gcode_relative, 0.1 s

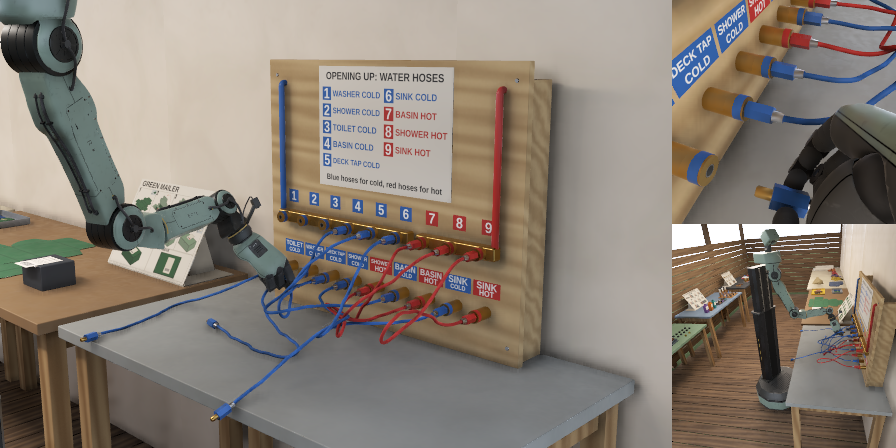R 601 344 92, 31 45 -84, 51 -82 -25, 1, tips 21 44 128, 24 75 128, 8 54 76, -14 52 67. Base. Camera 158 -1727 683, 27 94 -20, 96 -28 -1

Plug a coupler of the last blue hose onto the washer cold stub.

G91 G1 X8.6 Y4.0 Z-0.4 A0.2 B0.0 C-1.1 S0.0
